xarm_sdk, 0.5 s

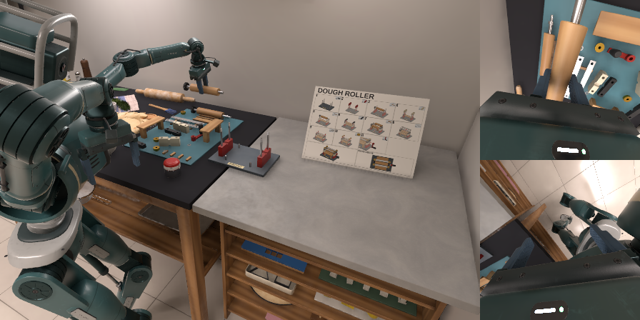R 199 -120 1133, 0 -1 -100, -84 -54 1, 110. L 518 596 1088, 13 16 -98, -63 -75 -21, 35. Base. Camera 365 -841 1573, 19 83 -52, 97 -22 0
right.set_servo_cartesian([199.3, -120.2, 1133.2, 179.7, -0.2, -57.6])
right.set_gripper_position(850)
left.set_servo_cartesian([517.7, 595.5, 1087.6, -167.8, 0.2, -40.1])
left.set_gripper_position(271)
base.move(0.0, 0.0, 0.0)

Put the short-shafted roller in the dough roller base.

right.set_servo_cartesian([199.3, -120.4, 1133.0, 179.7, -0.2, -57.6])
left.set_servo_cartesian([552.4, 472.7, 1094.7, -168.0, 0.0, -40.6])
left.set_gripper_position(2)
